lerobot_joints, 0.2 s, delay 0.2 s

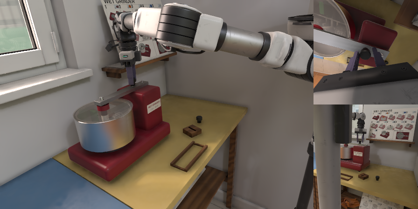R joints -29 108 92 80 72 91 -62, 812 -120 271, 1 0 -100, 19 -98 0, 39. Torso joints 644. Base. Camera 447 638 498, 31 -87 -38, -95 -30 -8
{"j1.pos": -29.3, "j2.pos": 107.8, "j3.pos": 91.6, "j4.pos": 79.9, "j5.pos": 72.5, "j6.pos": 91.2, "j7.pos": -61.7, "grip.pos": 36, "t1.pos": 644.1, "forward.pos": 0.0, "left.pos": 0.0, "turn_left.pos": 0.0}

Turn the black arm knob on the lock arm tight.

{"j1.pos": -28.9, "j2.pos": 111.0, "j3.pos": 95.6, "j4.pos": 79.7, "j5.pos": 68.5, "j6.pos": 88.4, "j7.pos": -110.4, "grip.pos": 36, "t1.pos": 644.8, "forward.pos": 0.1, "left.pos": 0.0, "turn_left.pos": 0.0}
